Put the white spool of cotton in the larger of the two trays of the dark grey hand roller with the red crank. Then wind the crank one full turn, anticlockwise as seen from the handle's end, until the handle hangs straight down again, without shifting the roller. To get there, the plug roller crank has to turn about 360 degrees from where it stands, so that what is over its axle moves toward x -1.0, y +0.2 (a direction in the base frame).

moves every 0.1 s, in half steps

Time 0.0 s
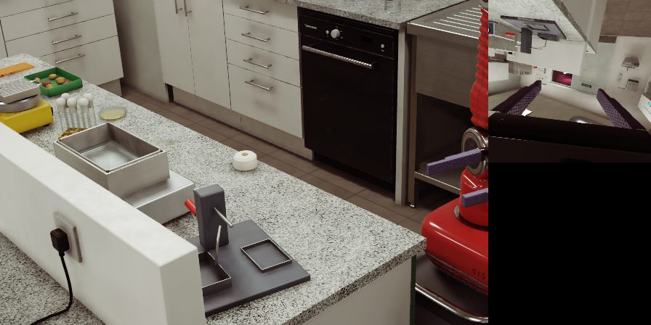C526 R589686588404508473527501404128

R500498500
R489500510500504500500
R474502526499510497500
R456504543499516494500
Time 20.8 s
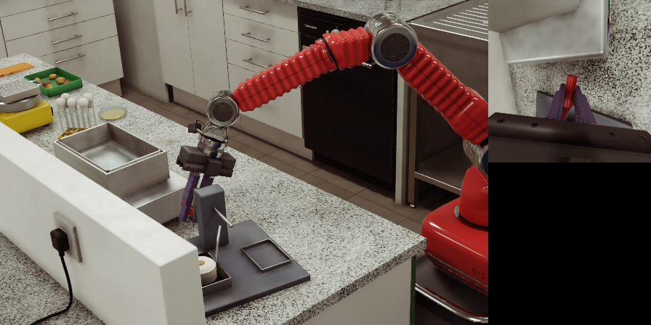C526 R453733651462591481582542540019

R489502495499500502500
R479502492500500504500
R471496486498500506500
R465488485497500505500
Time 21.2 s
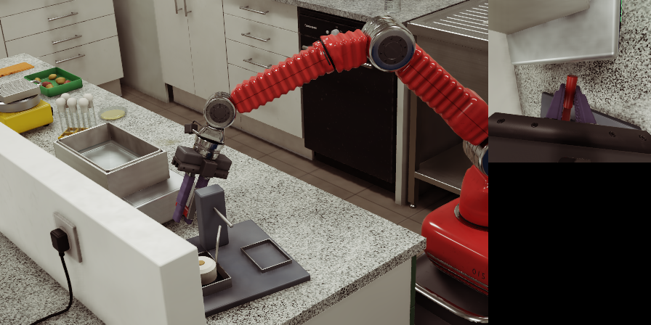C526 R449732649460589480580545539020

R461474483497500505500
R461460483497500508500
R468444487496500510500
R478434491
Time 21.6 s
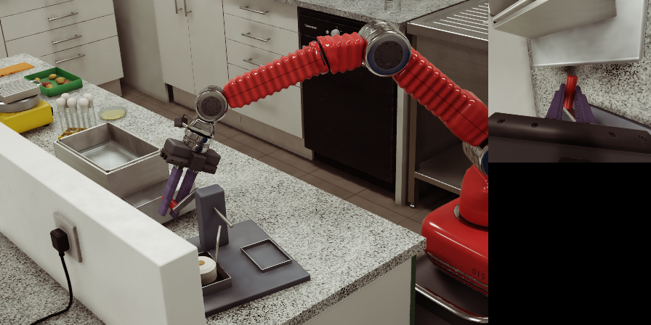C526 R442724645455587478578550538019

R490424496498500503500
R502420504
R520420510
R531424518
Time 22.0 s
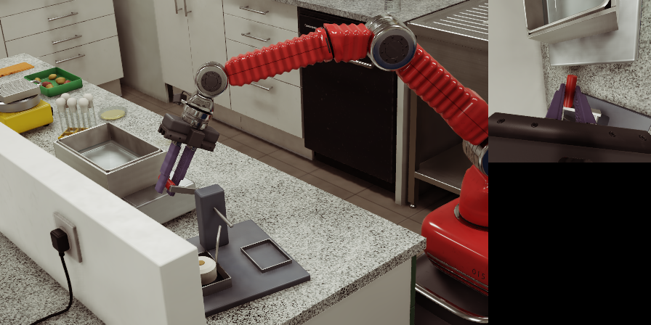C526 R443708646454586477577551538019

R545432522
R554446527
R562460530
R565474532
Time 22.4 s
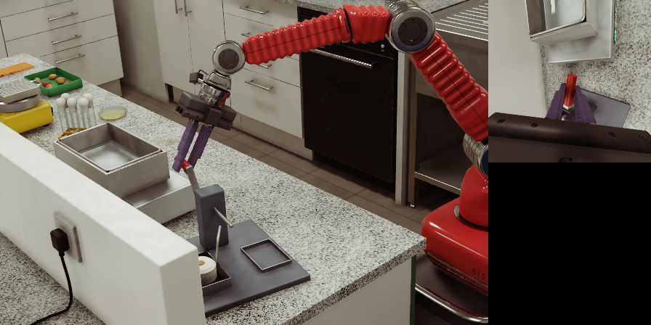C526 R455700652454586477577551538020

R568492531
R566508530
R558528527
R552544523
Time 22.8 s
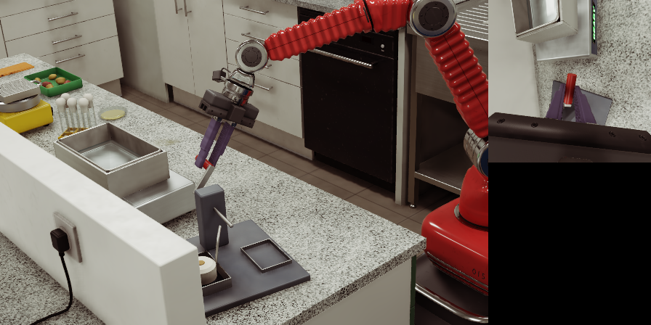C526 R467703658453585477577552537019

R537562516
R521574508
R503576499
R490574494
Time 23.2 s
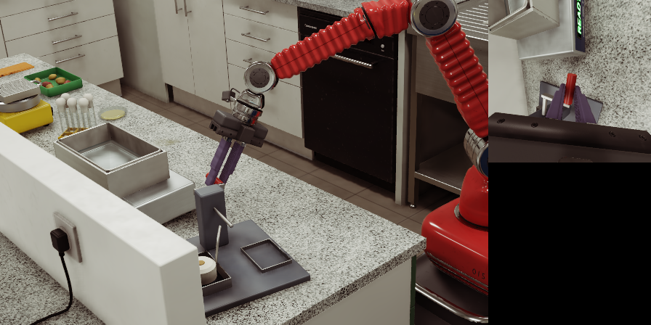C526 R470718659454586478577551538020

R479564489
R472556485
R466546483
R462540481
